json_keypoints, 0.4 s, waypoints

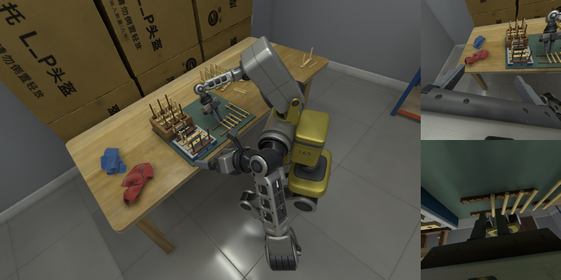R 411 -106 62, -56 14 -81, -24 -97 0, 20. L 205 335 347, 85 -16 -50, -37 -86 -36, 110. Base. Camera -46 695 912, 38 -56 -74, -89 -43 -13
{"right": {"points": [478.4, -123.1, 160.3, 415.8, -86.8, 62.4, 406.0, -126.0, 62.5]}, "left": {"points": [102.3, 354.5, 406.5, 180.7, 279.7, 323.5, 228.7, 391.0, 370.4]}, "base": [0.0, 0.0, 0.000]}

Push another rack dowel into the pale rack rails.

{"right": {"points": [480.3, -144.6, 152.0, 415.8, -97.1, 60.4, 400.7, -134.6, 60.5]}, "left": {"points": [102.3, 354.3, 406.3, 180.7, 279.5, 323.2, 228.8, 390.8, 370.2]}, "base": [-0.2, 0.1, 0.000]}
